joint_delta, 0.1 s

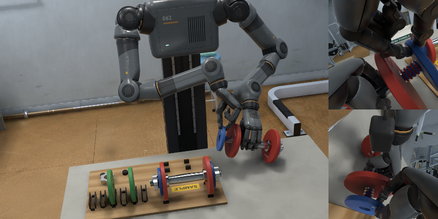R joints 28 12 -64 110 0 -88 -8, 460 77 1012, 44 -42 -79, 37 89 -27, 0, tips 17 35 123, 24 55 124, 6 45 64, -14 43 56. L joints -10 44 -40 119 -13 -41 75, 468 147 925, 21 -30 -93, -98 -9 -19, 7, tips 16 -34 122, 24 -57 124, 6 -58 123, -14 -64 121. Torso joints 799. Base. Camera 1742 -212 1775, -89 5 -46, 11 99 -9

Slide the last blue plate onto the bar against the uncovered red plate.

R492501500505496515507500t508528488i498472484m500500500r500500500 L497507501516502491499493t505475490i498517493m500506497r500502499 T501 B500500500
